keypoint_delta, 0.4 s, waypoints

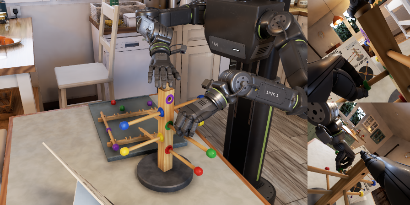R 33 354 808, 1 93 -37, 2 -37 -93, 25, tips 46 87 62, 22 120 82, 4 129 85, -15 122 82, -34 103 71. L 68 423 683, -40 91 -8, 73 37 57, 4, tips 10 -20 105, 16 -36 98, 4 -38 96, -8 -29 83, -18 -34 80. Base. Camera 611, 0 44 90, 100 0 0

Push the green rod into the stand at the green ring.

R499513496501497499500511525i484492507m519472519r500500500l500499501 L470500540496499496503503502t501488497i500503499m500503498r500500500l501500500 B500500500
